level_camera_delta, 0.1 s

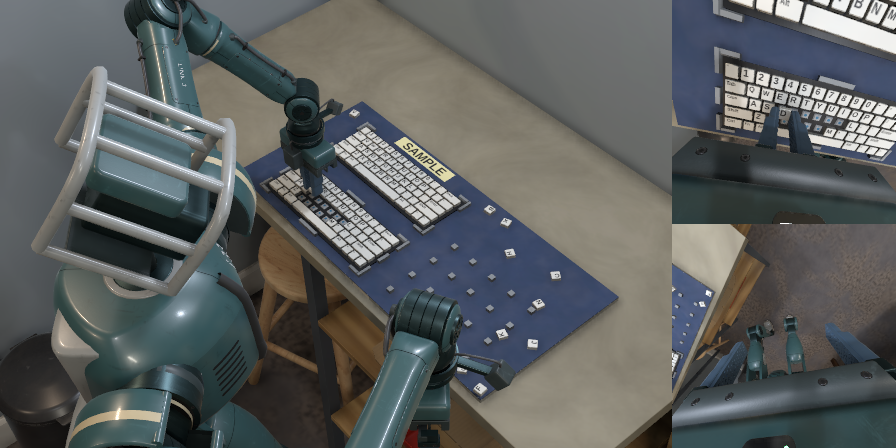R 36 1107 699, 0 100 0, -5 0 -100, 110. L -142 1352 1385, 0 100 0, 63 0 -78, 15. Base. Camera 1395, -5 72 69, 100 7 0

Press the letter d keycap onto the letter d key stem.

R500500500 L497502503500501500496 B500500500
